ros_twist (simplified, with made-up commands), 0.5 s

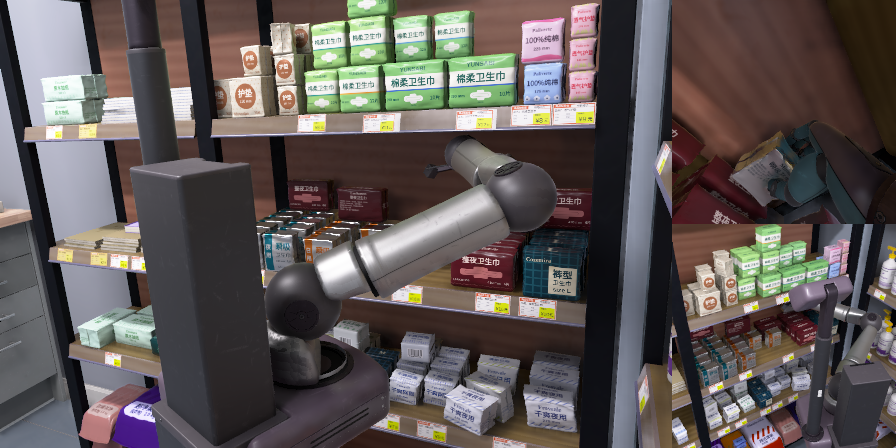R 740 85 1056, 55 -9 -83, 80 36 49, 39, tips 16 18 125, 21 72 125, 4 72 125, -13 68 122, -28 68 109. Base. Camera -391 -607 1330, 64 73 -25, 74 -67 -7

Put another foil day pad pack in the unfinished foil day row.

twist: {linear: {x: -0.021, y: 0.006, z: 0.004}, angular: {x: -0.03, y: -0.04, z: 0.09}}
gripper: {position: 0.025}
thumb: {thumb_x: 0.000, thumb_y: 0.000, thumb_z: 0.000}
index: {index_x: 0.000, index_y: 0.000, index_z: 0.000}
middle: {middle_x: 0.000, middle_y: 0.000, middle_z: 0.000}
ring: {ring_x: 0.000, ring_y: 0.000, ring_z: 0.000}
little: {little_x: 0.000, little_y: 0.000, little_z: 0.000}
cmd_vel: {linear: {x: 0.000, y: 0.000}, angular: {z: 0.000}}
